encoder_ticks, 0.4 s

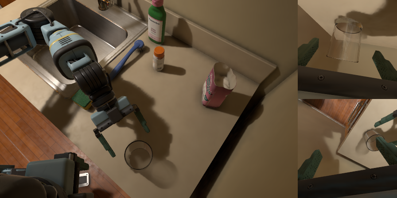R joints 144 16 -90 91 -60 97 -103, 431 -24 268, 0 0 -100, 0 100 0, 110. L joints 86 58 -68 121 78 -42 -1, 503 125 76, 40 -70 -58, 87 50 0, 110. Torso joints 432. Camera 547 -14 611, 5 45 -89, 99 -11 0
3689,2228,1025,3086,1360,3156,881,110,3029,2709,1276,3424,2935,1575,2037,110,432

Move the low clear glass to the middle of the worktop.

3689,2228,1025,3086,1360,3156,881,110,3007,2600,1252,3349,2840,1583,2076,110,432
